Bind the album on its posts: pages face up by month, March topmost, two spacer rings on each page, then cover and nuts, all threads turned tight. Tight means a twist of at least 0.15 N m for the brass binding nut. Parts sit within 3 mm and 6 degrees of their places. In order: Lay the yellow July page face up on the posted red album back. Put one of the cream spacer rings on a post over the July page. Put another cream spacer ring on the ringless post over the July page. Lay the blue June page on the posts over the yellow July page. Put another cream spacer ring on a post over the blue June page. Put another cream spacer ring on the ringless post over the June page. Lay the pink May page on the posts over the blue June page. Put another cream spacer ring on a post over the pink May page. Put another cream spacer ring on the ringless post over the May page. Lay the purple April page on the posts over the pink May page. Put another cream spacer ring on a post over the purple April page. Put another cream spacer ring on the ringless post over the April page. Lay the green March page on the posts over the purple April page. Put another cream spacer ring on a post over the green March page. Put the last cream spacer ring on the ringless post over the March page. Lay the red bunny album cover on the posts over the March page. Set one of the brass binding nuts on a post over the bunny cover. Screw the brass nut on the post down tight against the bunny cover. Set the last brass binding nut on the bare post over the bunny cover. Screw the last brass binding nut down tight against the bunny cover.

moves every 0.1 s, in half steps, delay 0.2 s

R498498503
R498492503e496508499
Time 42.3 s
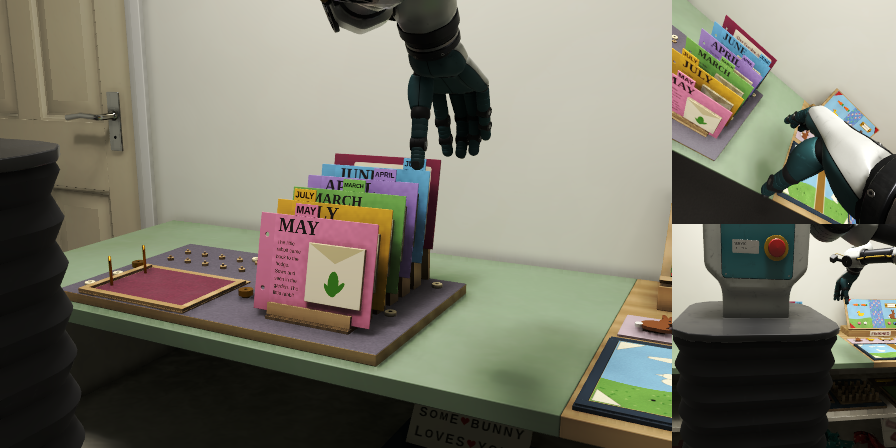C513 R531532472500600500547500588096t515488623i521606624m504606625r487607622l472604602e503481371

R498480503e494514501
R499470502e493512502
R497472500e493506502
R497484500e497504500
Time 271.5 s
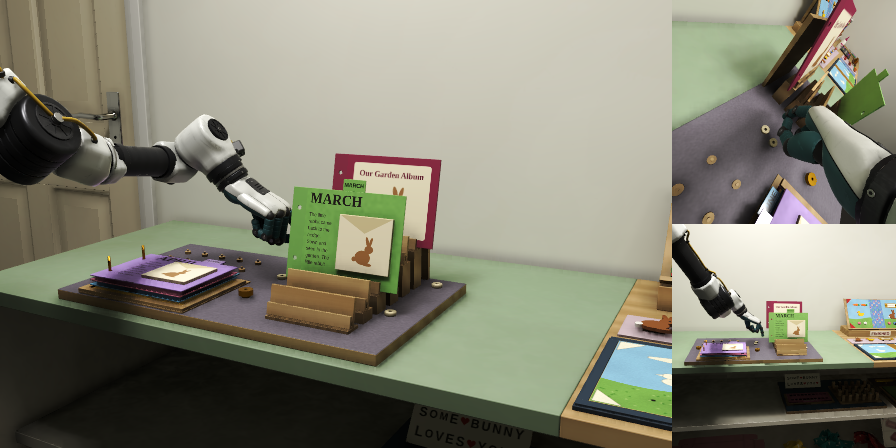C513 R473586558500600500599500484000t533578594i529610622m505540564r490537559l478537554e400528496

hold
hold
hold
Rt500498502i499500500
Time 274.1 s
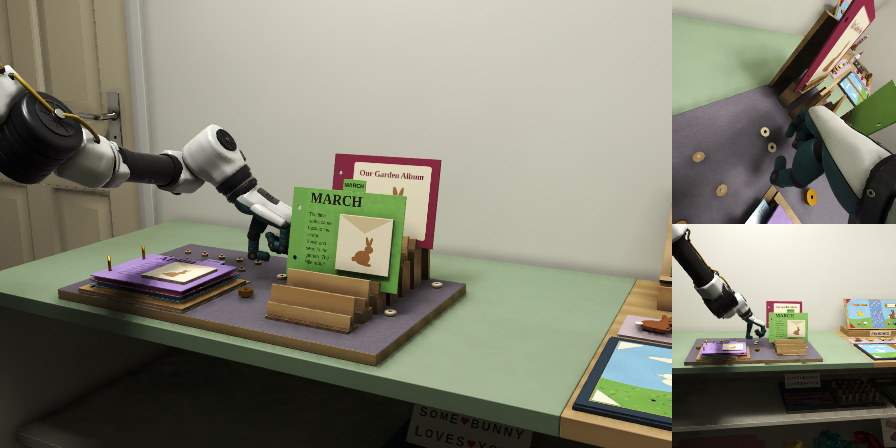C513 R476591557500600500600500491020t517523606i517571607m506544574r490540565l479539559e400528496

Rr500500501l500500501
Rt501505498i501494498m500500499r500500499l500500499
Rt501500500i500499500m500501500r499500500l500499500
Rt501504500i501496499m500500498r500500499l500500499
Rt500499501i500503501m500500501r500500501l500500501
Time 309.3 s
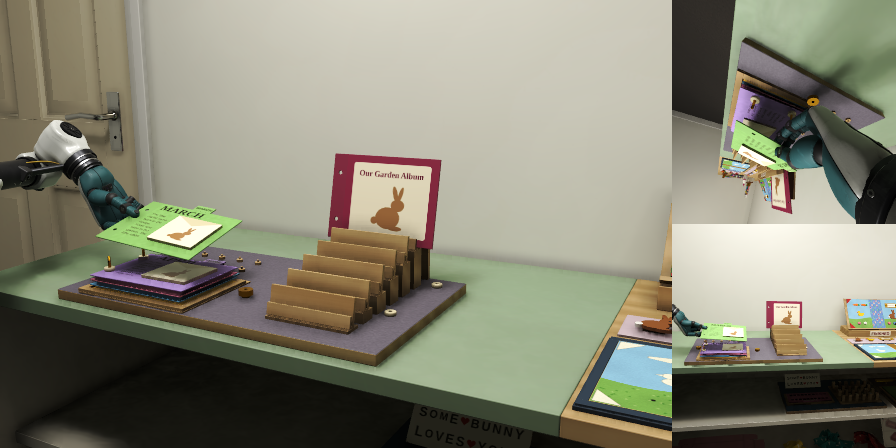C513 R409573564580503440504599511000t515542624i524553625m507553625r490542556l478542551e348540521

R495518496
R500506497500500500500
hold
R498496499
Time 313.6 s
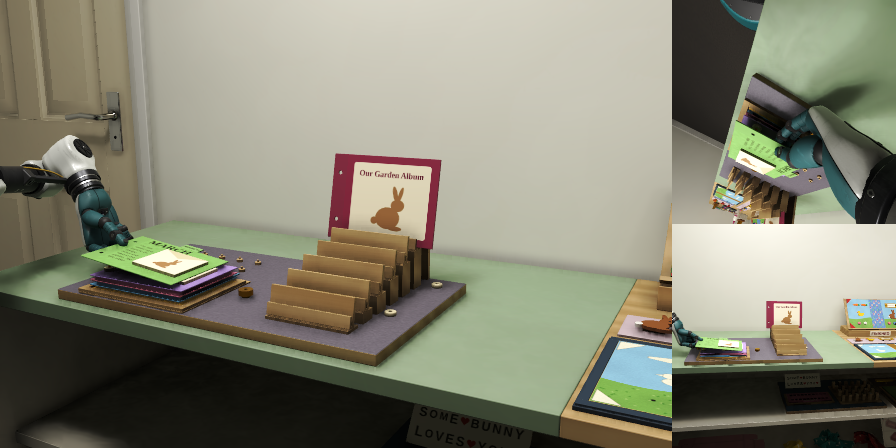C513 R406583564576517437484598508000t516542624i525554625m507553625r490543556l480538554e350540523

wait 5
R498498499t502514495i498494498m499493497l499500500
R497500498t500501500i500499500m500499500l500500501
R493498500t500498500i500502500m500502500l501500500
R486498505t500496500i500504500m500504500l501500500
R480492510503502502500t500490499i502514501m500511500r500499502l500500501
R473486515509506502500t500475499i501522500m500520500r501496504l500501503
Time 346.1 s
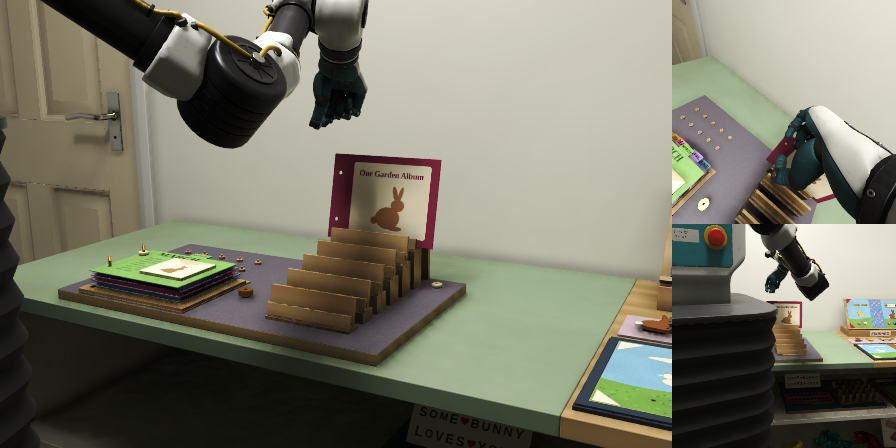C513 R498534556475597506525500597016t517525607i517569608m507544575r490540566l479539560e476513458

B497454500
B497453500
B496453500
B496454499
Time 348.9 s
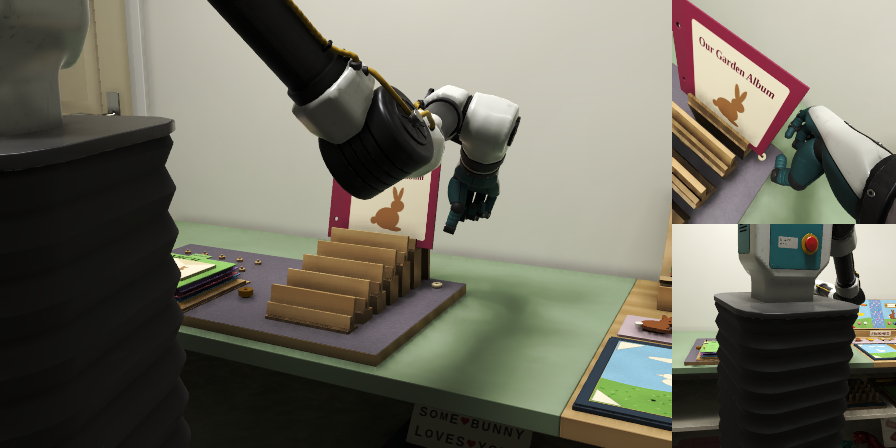C513 R546579543474596506525500597016t517525607i517569608m507544575r490540566l479539560e509527449

R496552502
R497534500
R497520500
R497508498
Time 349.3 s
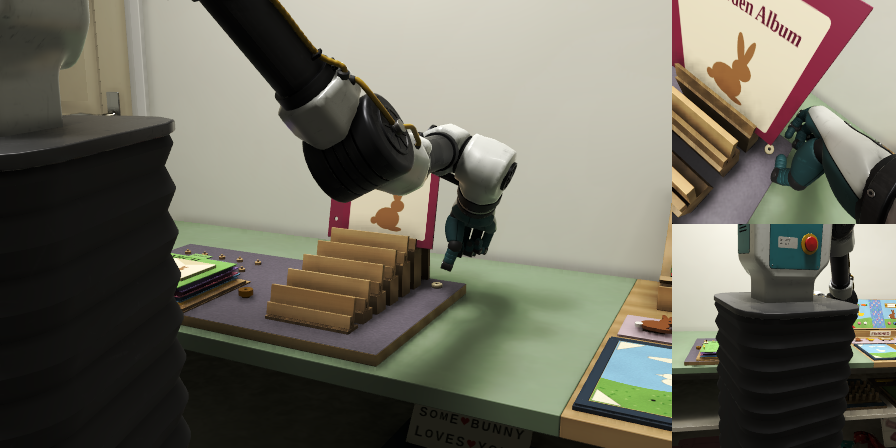C513 R545591543475596506525500597016t517525607i517569608m507544575r490540566l479539560e506528453

hold
hold
hold
hold
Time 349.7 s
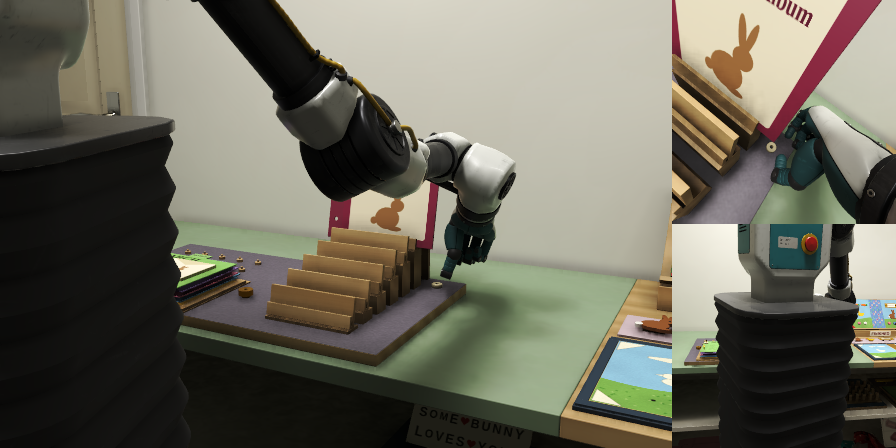C513 R545592543475597506525500597016t517525607i517569608m507544575r490540566l479539560e506528454

hold
hold
R497494500
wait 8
R490504500500498500500
R483512502
R478522506
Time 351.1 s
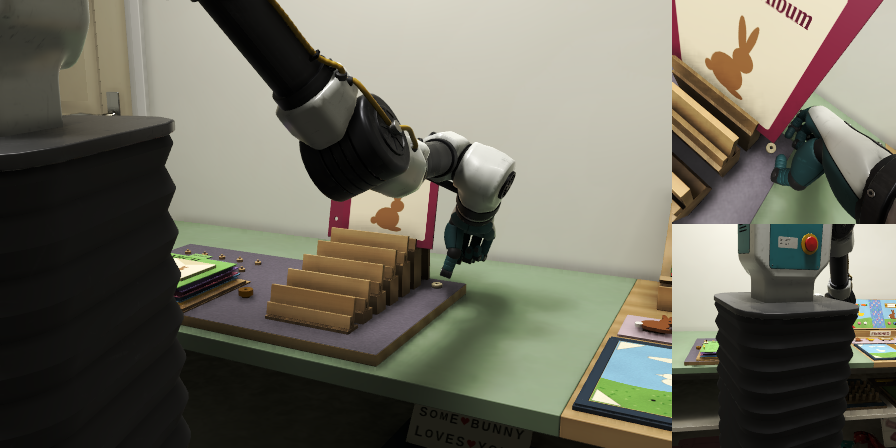C513 R545592543475597506525500597016t517525607i517569608m507544575r490540566l479539560e505528454

R478528506
R484524505
R492516501
hold
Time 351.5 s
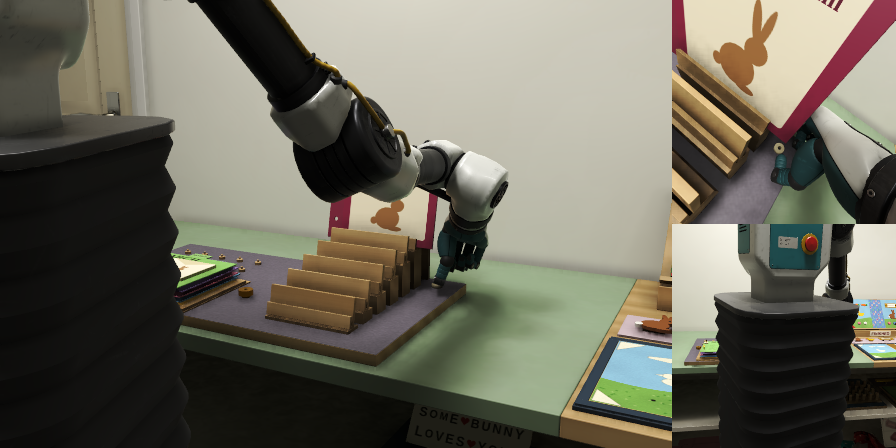C513 R541598544474596506524500597016t517525607i517569608m507544575r490540566l479539560e503529456

hold
hold
Rt501505500i501495500
hold
Ri501495500
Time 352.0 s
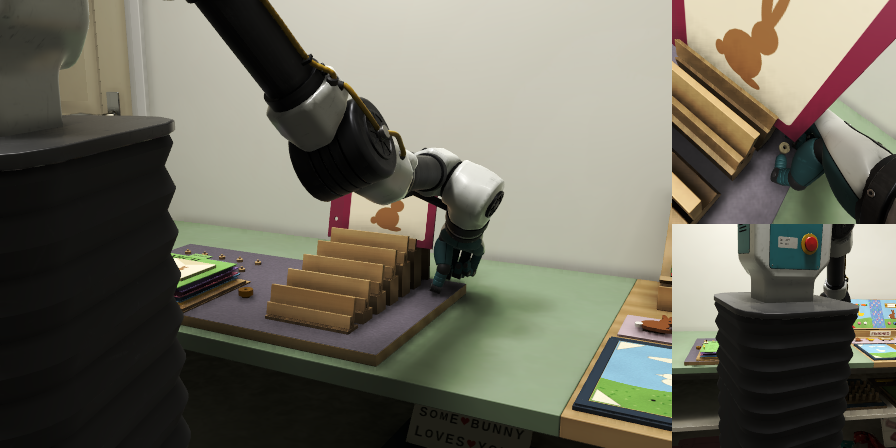C513 R541599545475597506524500597015t517526607i517568608m507544575r490540566l479539560e502529457

Ri500495500
Ri500495500
Rt500501500i500495500
Rt500503500i501494500
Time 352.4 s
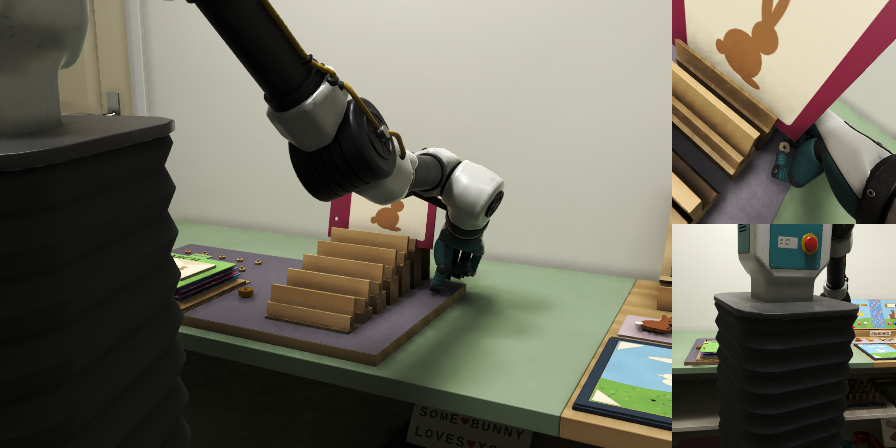C513 R541599545475597506524500597008t518530607i518562608m507544575r490540566l479539560e502529457

Rt500501499i500499499
Rt500502498i501498498m500500498r500500499l500500499
Rm500500497r500500497l501500497
Rt500502499i500497499m500500497
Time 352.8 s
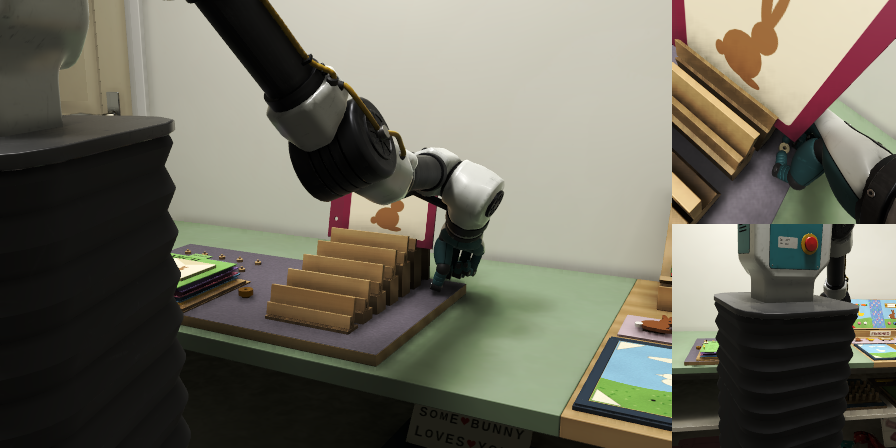C513 R541599545475597506524500597006t518531607i518559609m507544574r490540566l479539560e502529457

Rm500500497r500500497
Rm500500497r500501498l500501498
Rr500501498
hold
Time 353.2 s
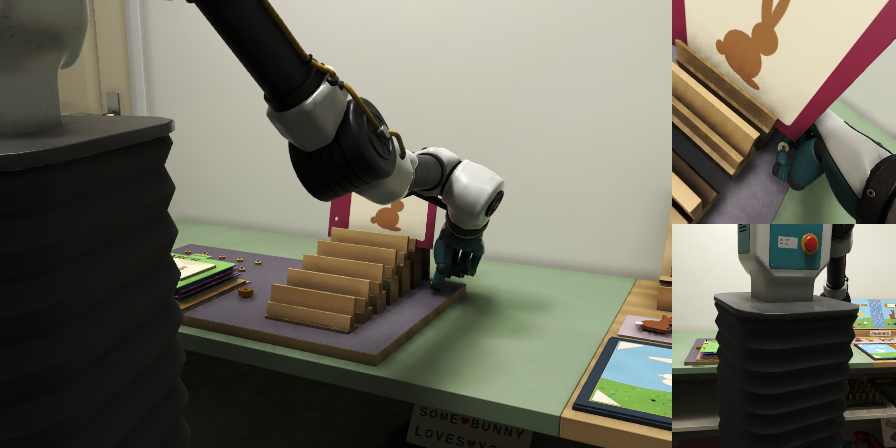C513 R541599545475597506524500597005t518532606i518559608m507544571r490540563l479539557e502529457

hold
R497496498
R498492499
R500482497
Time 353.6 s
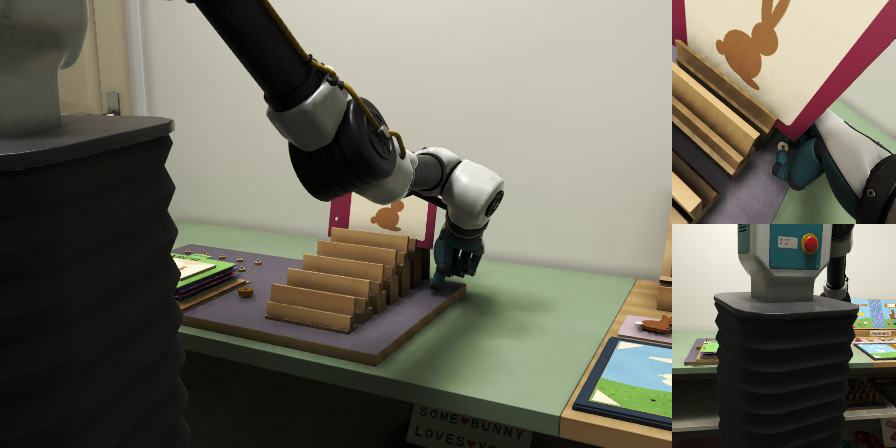C513 R541599545475597506524500597005t518532606i518559608m507544569r490541561l479540555e502529457

R504472495
R508464493
R510462493
R506472495
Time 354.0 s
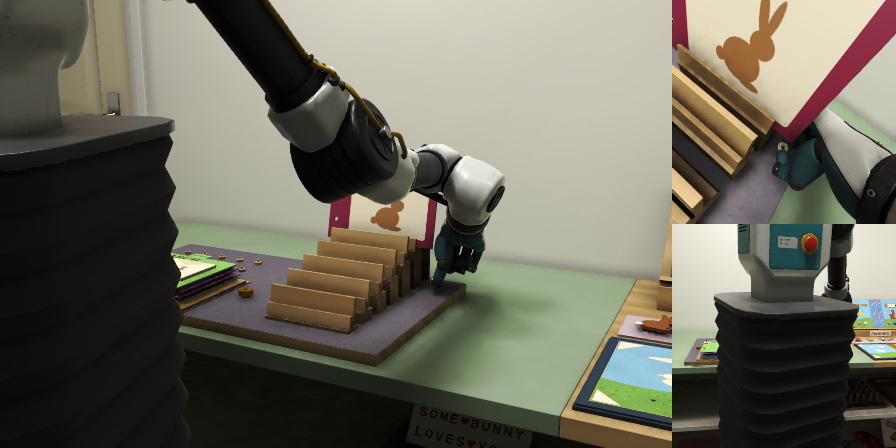C513 R542596544475597506524500597005t518532606i518559608m507544569r490541561l479540555e504529455

R501486496
hold
hold
hold
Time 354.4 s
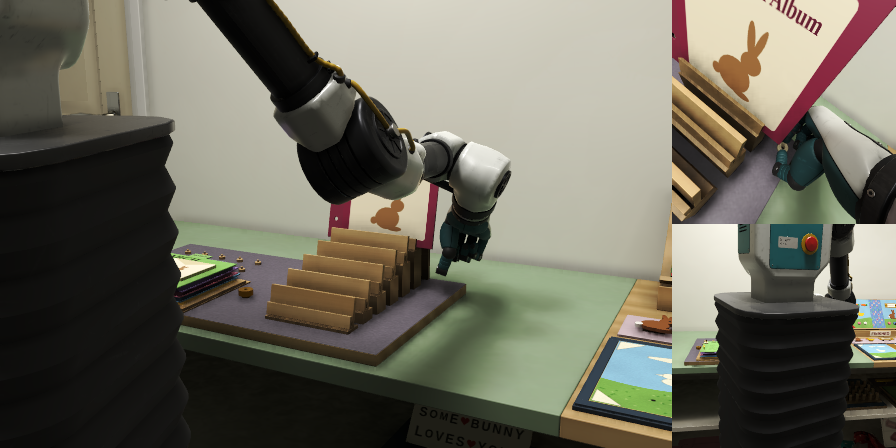C513 R543592543475597506524500597005t518532606i518559608m507544569r490541561l479540555e505529453

R497486488500504500500
R496474472500508500500
R493456447500514500500
R490440427500520500500
R485430411500524500500
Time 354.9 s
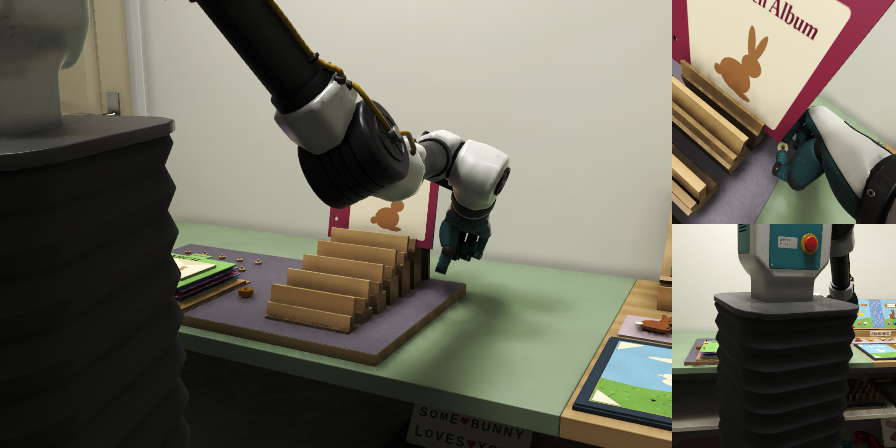C513 R543589540475597507528500596005t518532606i518559608m507544569r490541561l479540555e506530444

R481426403500526500500
R474436402500524500500
R469448403500522500500
R459470406502518501500
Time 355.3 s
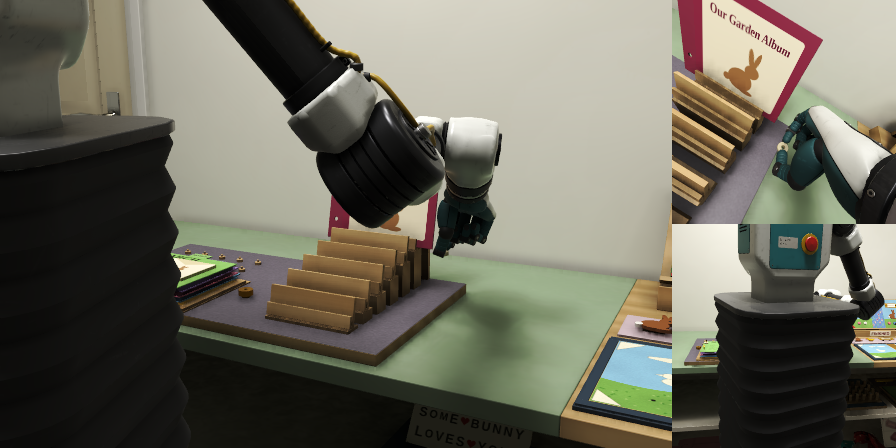C513 R541577523477597511543500591005t518532606i518559608m507544569r490541561l479540555e515524417

R450486407500516503500
R442502408499512502500
R436512409499510502500
R438518420500508503500
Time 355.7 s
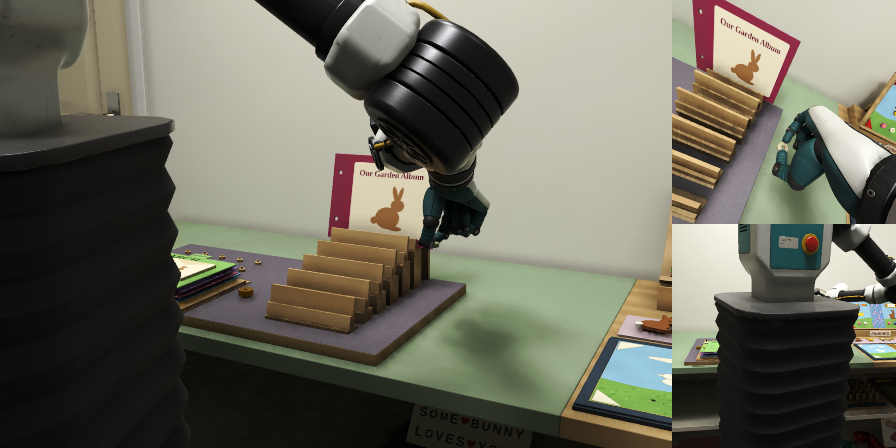C513 R533572505479597514553499585005t518532606i518559608m507544569r490541561l479540555e525503398

R447518434500506503500
R464512455499504502500
R476508472
R487504487
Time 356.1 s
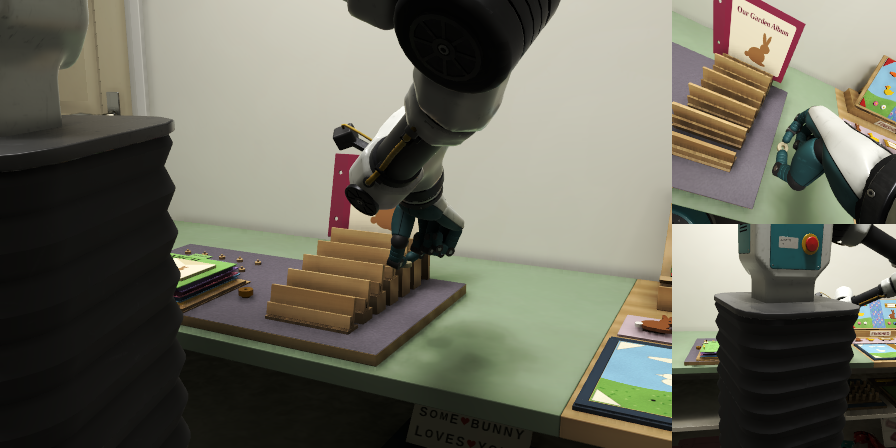C513 R522575490479597515557499582005t518532606i518559608m507544569r490541561l479540555e527492391

hold
hold
hold
hold
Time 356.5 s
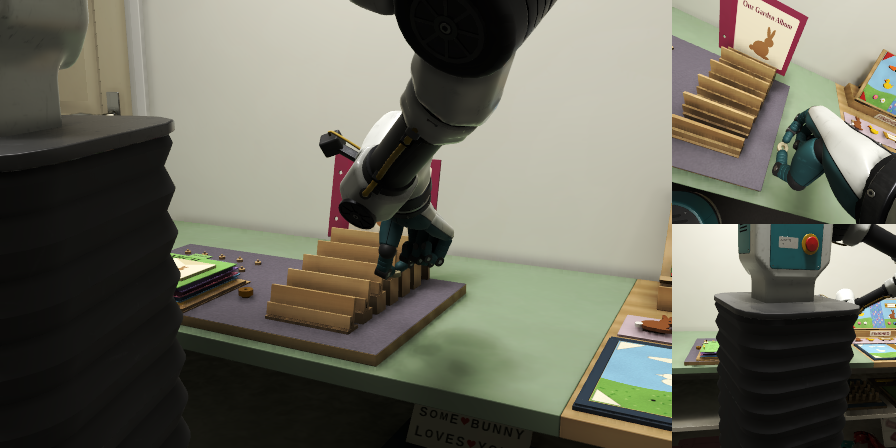C513 R520576487479597515558500582005t518532606i518559608m507544569r490541561l479540555e527492390

hold
R499498502t500501500i501496498m500500499l500500499 B501503500
R499498502500502500500 B503510500
B505518500
B508526500
B510535500
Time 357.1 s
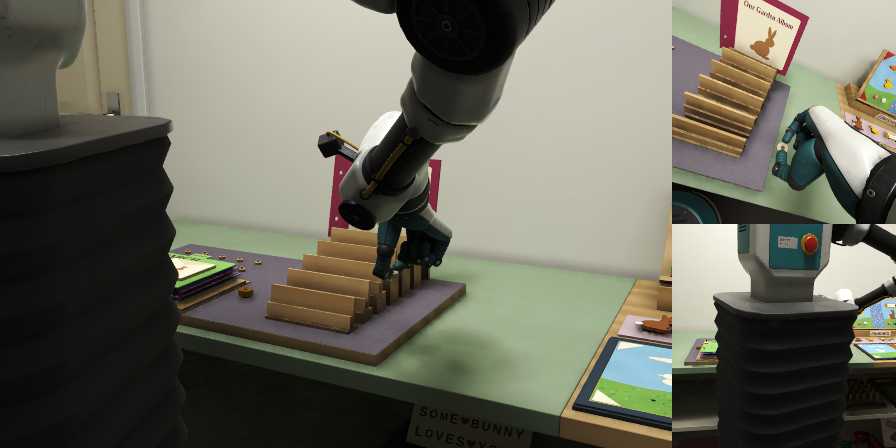C513 R518576489478596515558500581005t518532607i519559608m507544568r490541561l479540555e524491392

B513542499
B514549499
B516554500
B517559500
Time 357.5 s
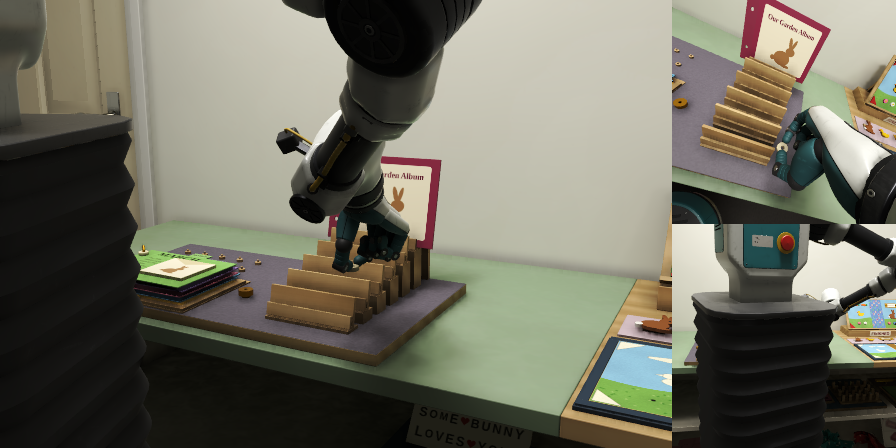C513 R502576497479597515558500581005t518531607i519559608m507544568r490541561l479540555e508491400

B519562499
B520566499
B521569500
B521571500
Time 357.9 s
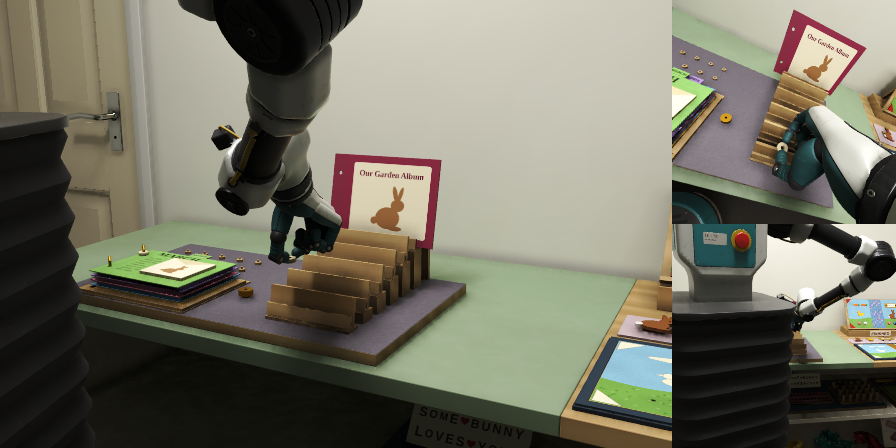C513 R478576510479596515559500581005t518531607i519559608m507544568r490541561l479540555e485491413

B521570499
B521569499
B520567499
B519565500
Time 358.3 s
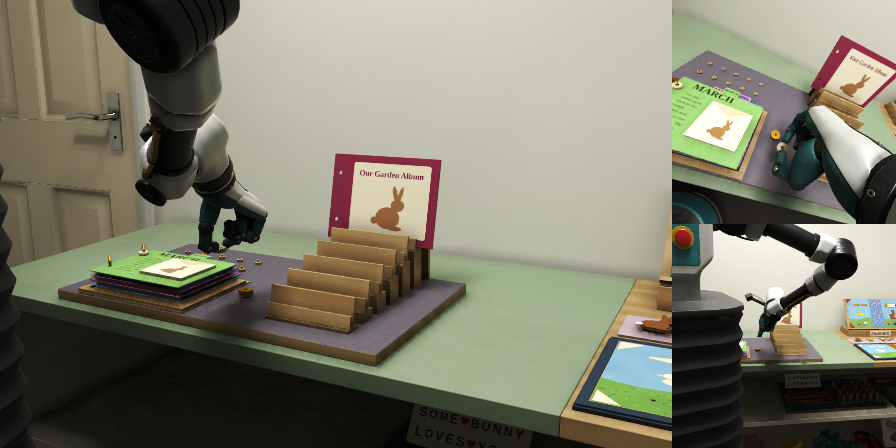C513 R451576525479597515559500581005t518531607i519559608m507544568r490541561l479540555e457491427

B518560500
Rt499502498i500497499 B517556500
B515550499
B513544499
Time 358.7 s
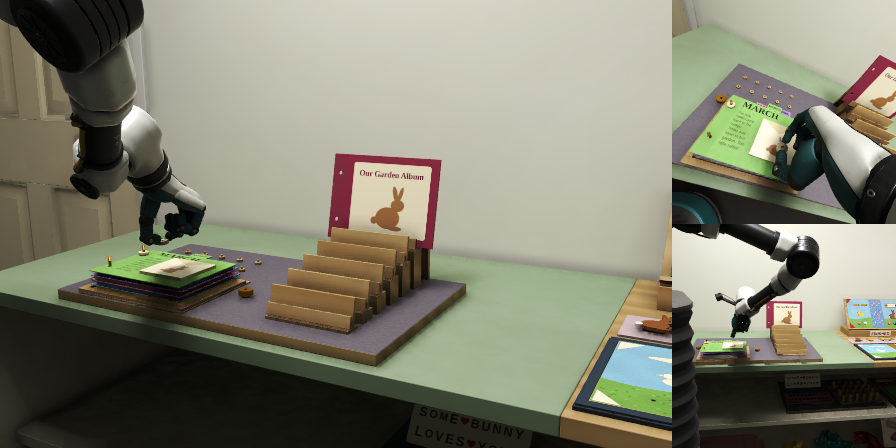C513 R427576537479597515559500581005t518532607i518559608m507544568r490541561l479540555e434491440

B511537500
B509530500
B506522500
B504514500
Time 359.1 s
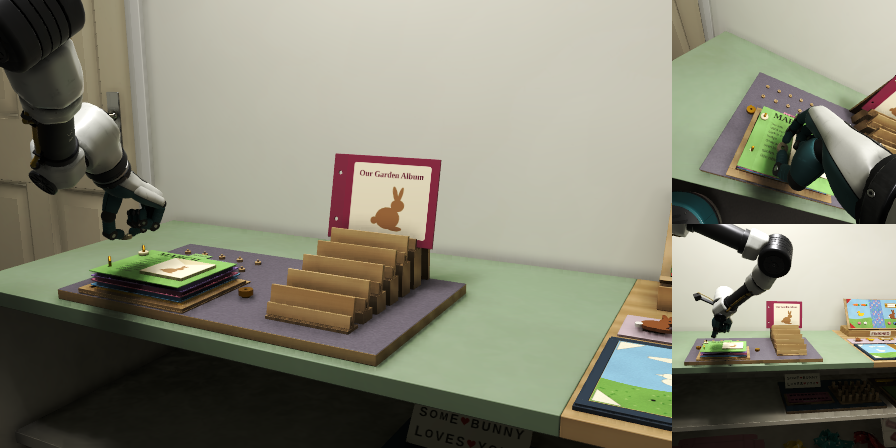C513 R412576546479597515559500581005t518532607i518559609m507544568r490541561l479540555e418491448

hold
hold
hold
hold
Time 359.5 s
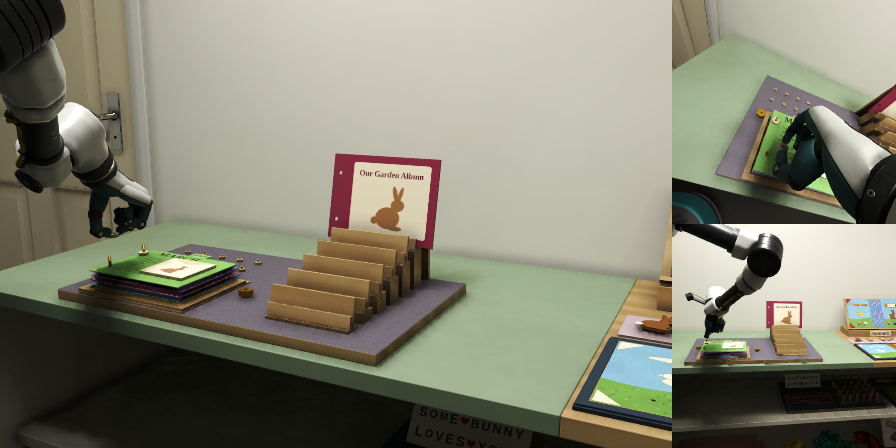C513 R409576547479597515559500581005t518532607i518559609m507544568r490541561l479540555e415491450

hold
hold
hold
hold
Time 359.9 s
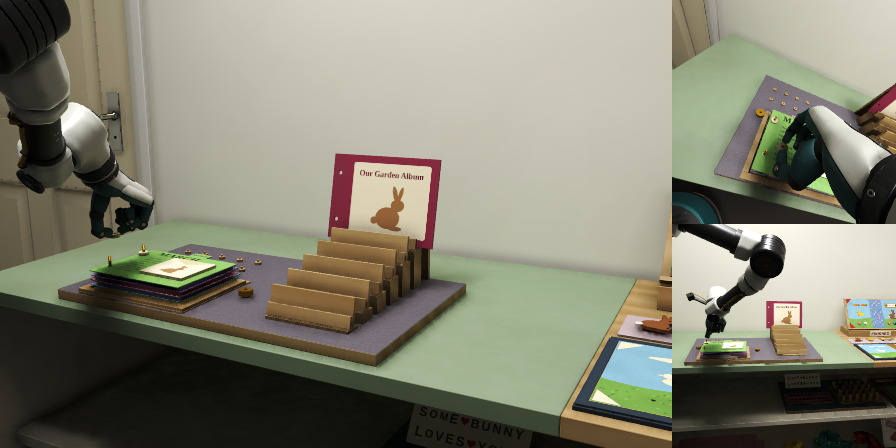C513 R409576547479597515559500581005t518532607i518559609m507544568r490541561l479540555e415491450

hold
R499512502
R496526505500498500500
R491536506
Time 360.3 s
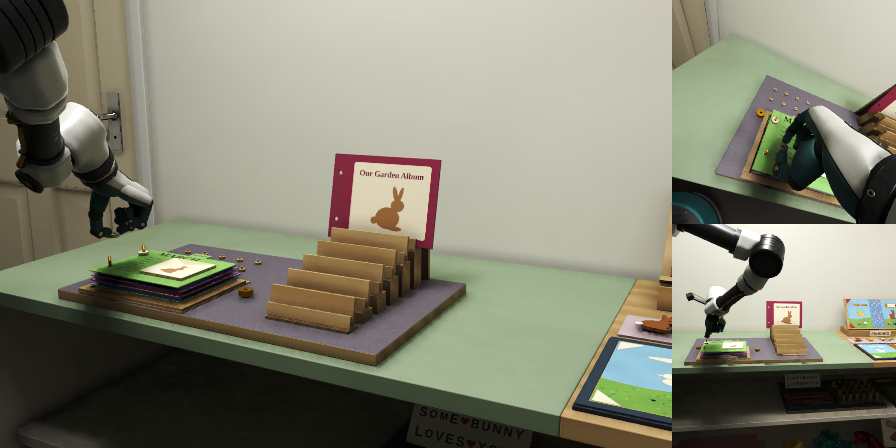C513 R409576547479597515559500581005t518532607i518559609m507544568r490541561l479540555e414493449

R491534506
R493522502
R498508503
R500500503498498499500
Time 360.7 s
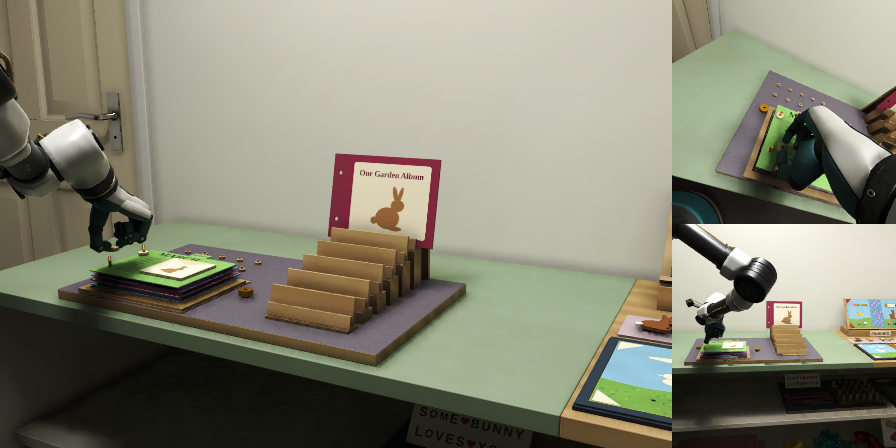C513 R408583547478596515558500581005t518532607i518559609m507544568r490541561l479540555e400509444

hold
hold
hold
hold
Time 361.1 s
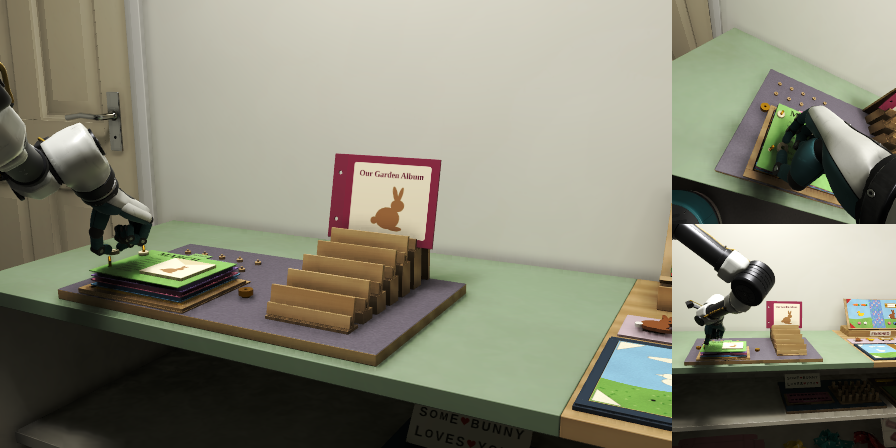C513 R408583548479597515558500582005t518532607i518559609m507544568r490541561l479540555e400510445

hold
R499500504
hold
hold
R498498503
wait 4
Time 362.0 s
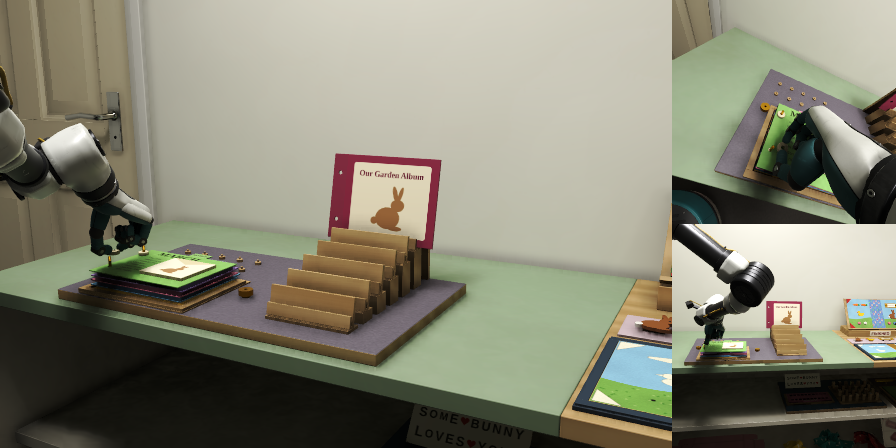C513 R408583548479597515557500582005t518532607i518559609m507544568r490541561l479540555e400510445

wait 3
R495498504502500501500
R491500506505500504500
R484500508506500505500
R481502511508500506500
R486502509506500505500
R494506508
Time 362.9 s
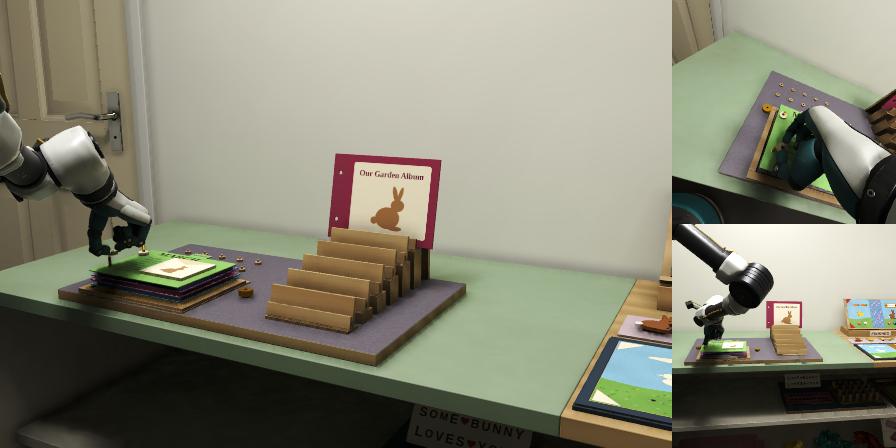C513 R406584549476596518558499582005t518532607i518559609m507544568r490541561l479540555e397512444

R499508504502500501500
R499510504
R499508502
R499506502
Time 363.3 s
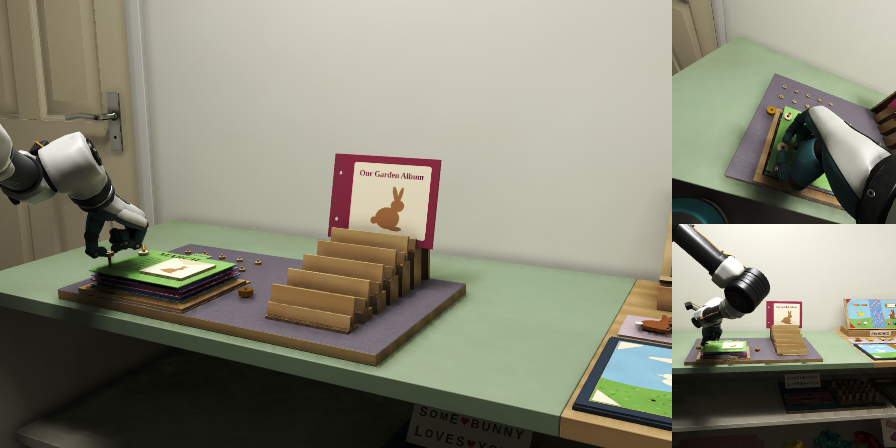C513 R405585550474595520558498582005t518532607i518559609m507544568r490541561l479540555e395515444

hold
hold
hold
R498498503
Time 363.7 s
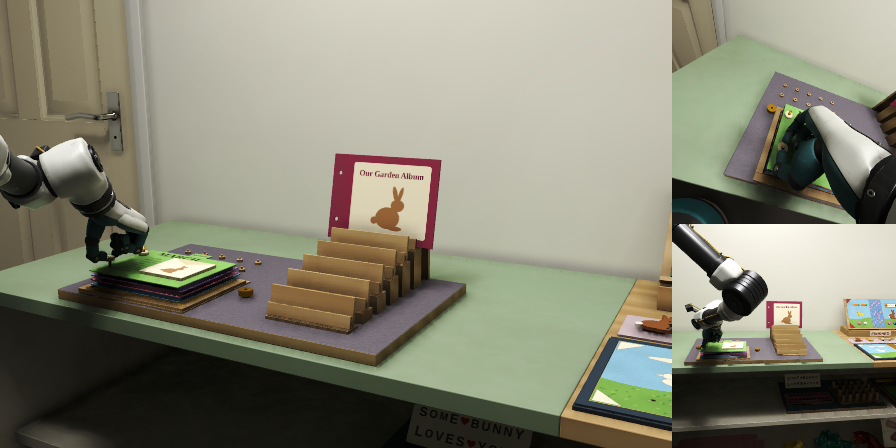C513 R405586550474595520558498582005t518532607i518559609m507544568r490541561l479540555e394516444

R499498504
R498500503
hold
R497502500
R500502500
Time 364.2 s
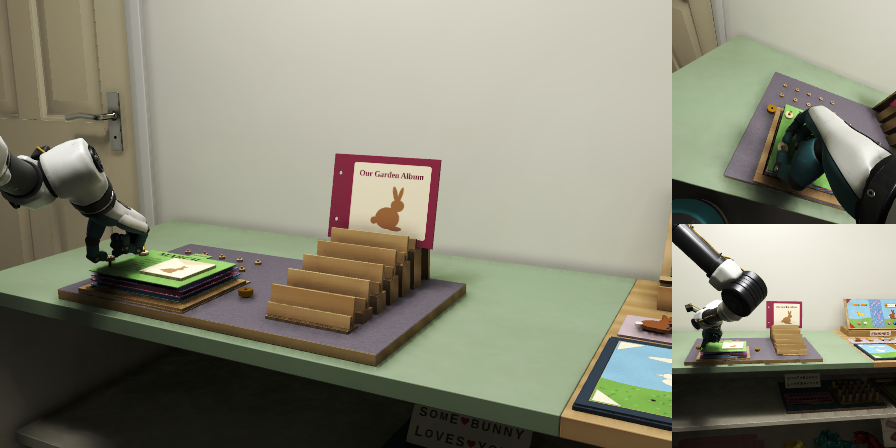C513 R405587550474594520558498582005t518532607i518559609m507544568r490541561l479540555e393516444

R499508502
R499512502
R498510503
hold
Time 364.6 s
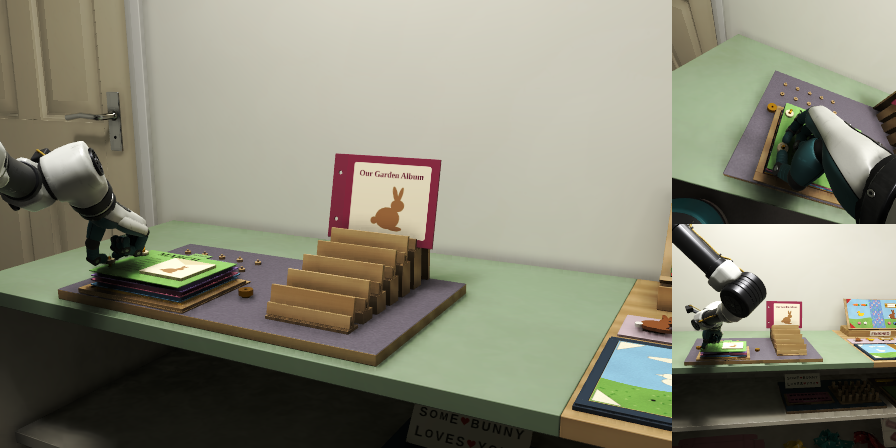C513 R405588550474595520558498582005t518532607i518559609m507544568r490541561l479540555e392518445

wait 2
Rt500501499i500498499
Rt499500500i500499500
Rt500497501i500502500
Rt500495500i500505500
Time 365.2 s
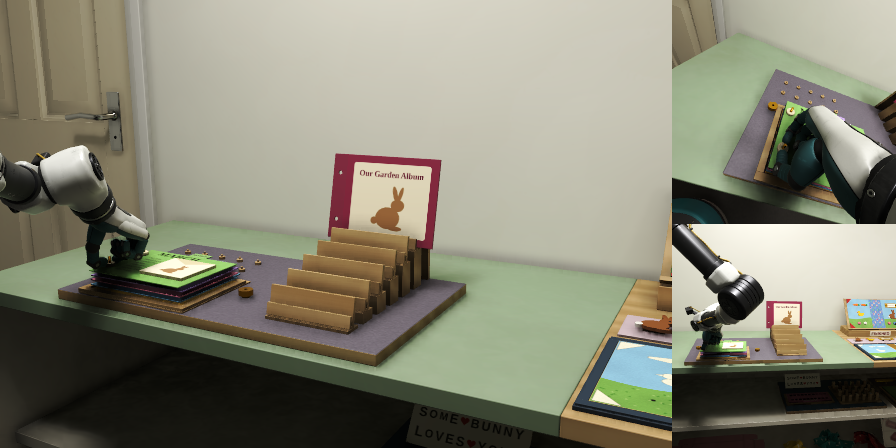C513 R405589550474595520558498582005t518532607i518559609m507544568r490541561l479540555e391519445

Rt500492500i499510499m500500502r500500501l500500501
Rt500495500m500500504r500500502l500499502
Rt500498499m500500505r500499503l500499504
Ri500501500r500499503
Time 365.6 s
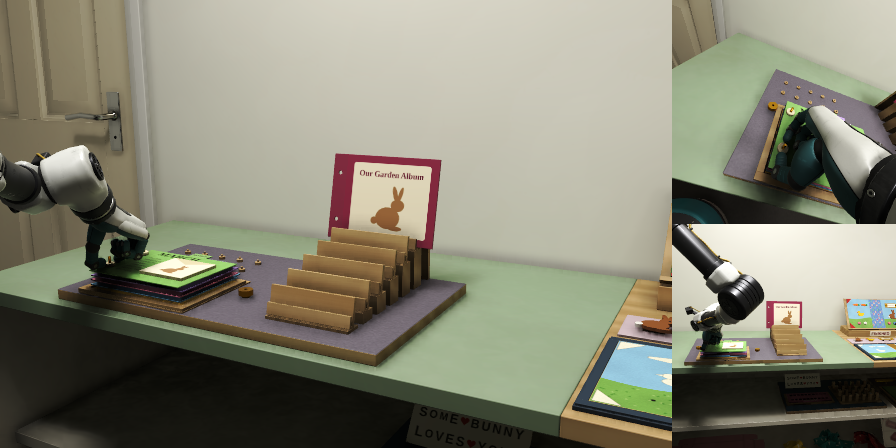C513 R405589550474595520558498582014t517526607i518566608m507544569r490541562l478540555e391519445

R499490502r500500502
R499476502m500500501r500500502l501500501
R499464502
R499460502
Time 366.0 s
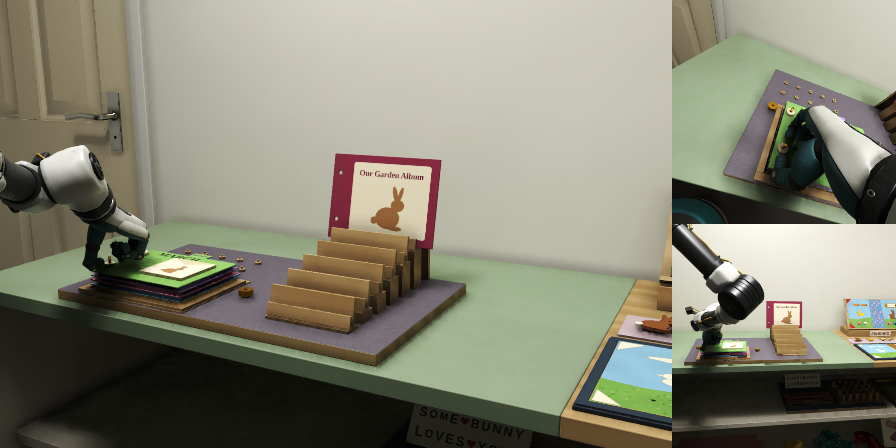C513 R405588550474594520558498582016t517525606i517569608m507544573r490540565l478539559e393517444

R498466503
R498480503
hold
hold
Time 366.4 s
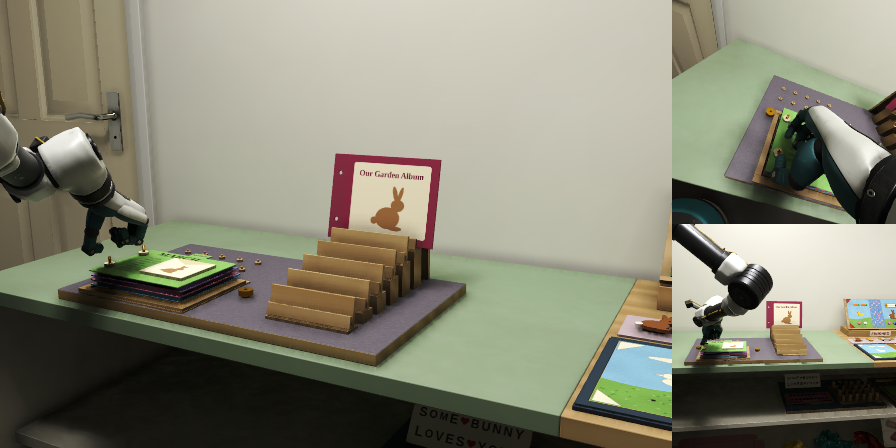C513 R405581550474595520558498582016t517525606i517568608m507543574r490540566l479539559e399510444

hold
Rt500500501i500501502m499500501
Rt500495509i499509511m499501512
Rt502482517i501523517m498509532
Rt499469516i505532513m499538547
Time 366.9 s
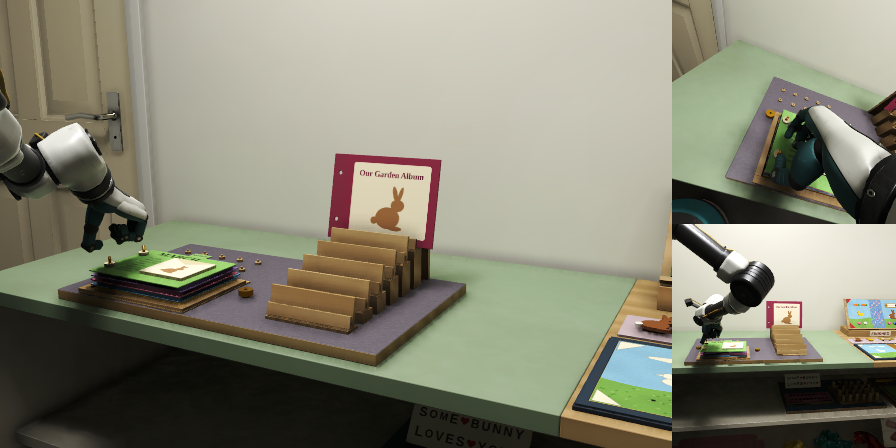C513 R405581550474595520558498582018t517524608i517571612m506543577r490540566l479539559e399510444

Rt498470508i504524505m500560538
Rt498481501i505511500m502546520
Rt498492499i503504499m502527502
Rt499496499i503503499m501511499
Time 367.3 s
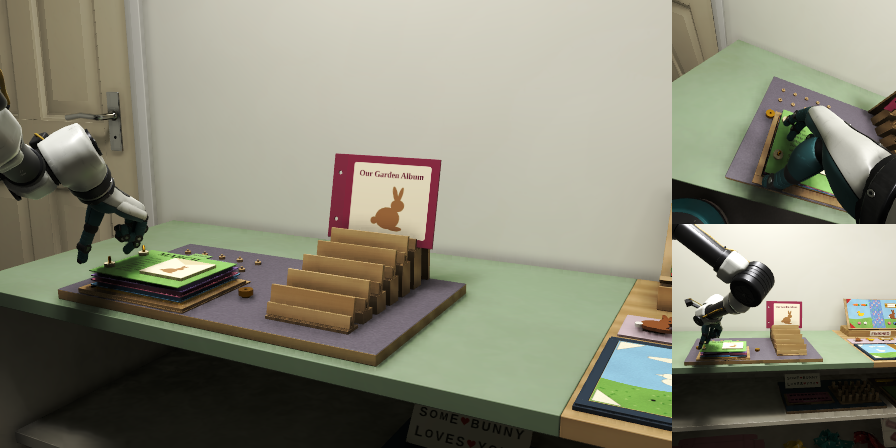C513 R405581550474595520558498582092t516492624i521602625m505595626r490540566l479539559e399510444

hold
hold
Ri500501500
R505496504496500495500t500511501i500483501m500487500
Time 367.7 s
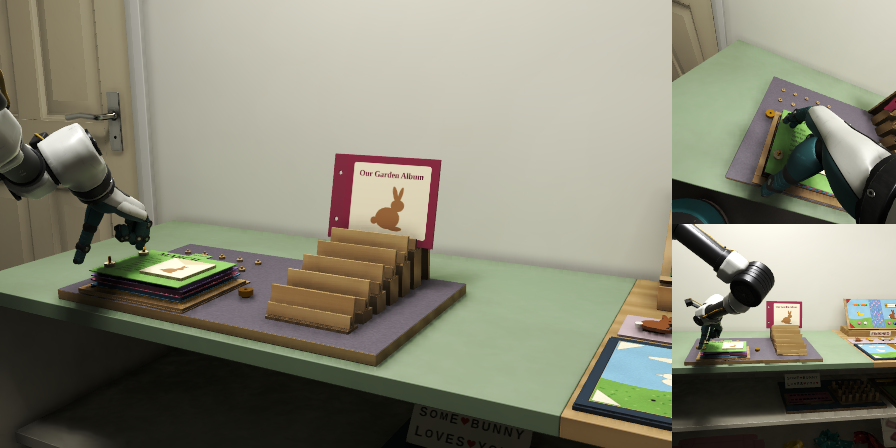C513 R405581550474595520558498582096t515488623i524605624m506606625r490540566l479539559e399510444

R520492507493498490500t500516501
R544482518484496478500t500515501i500486501m500488500
R572474527471494465500t500512500i500487500m500488500
R596468536464492452500t500514500i500487500m500488500
R606466539459490446500t500514500i500488500m500488500
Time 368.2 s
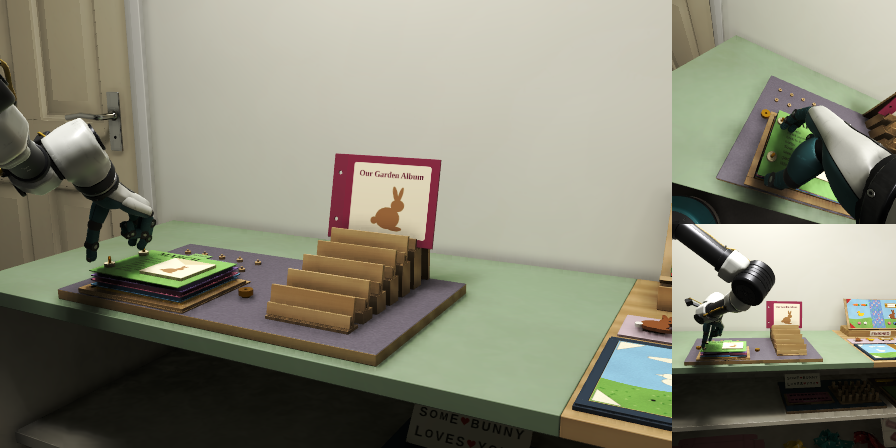C513 R411580551483598513556498583072t515503624i524589625m506592625r490540566l479539559e404510449

R609466538459490446500t500512500i500488500m500488500
R608466537459490446500t500510500i500488500m500488500
R609468535457492444500t500509500i500488500m500488500
R609470535457492444500t500509500i500495500m500488500
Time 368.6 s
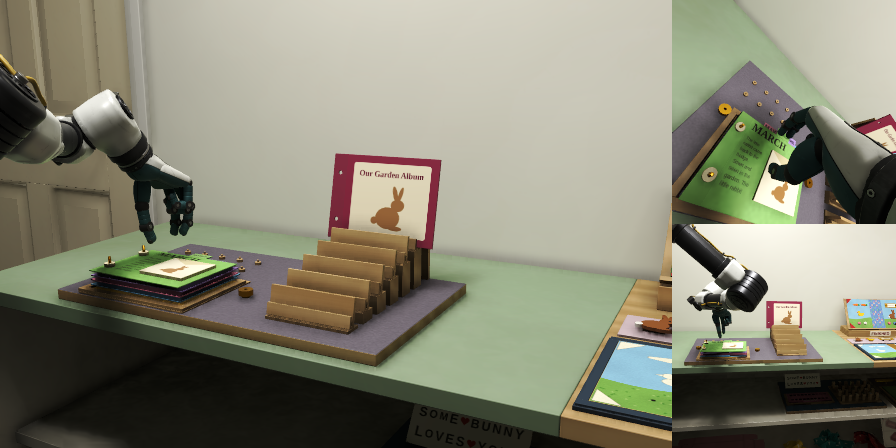C513 R433574557517598487551503586041t515518624i524572626m506577625r490540566l479539559e401522465

R609470535457490444500t500510500i500495500m500495500
R612472535458490443500t500504500m500495500
R613472533457490442500t500504500m500497500
R611474532458490443500t500503499i500498499m500497499
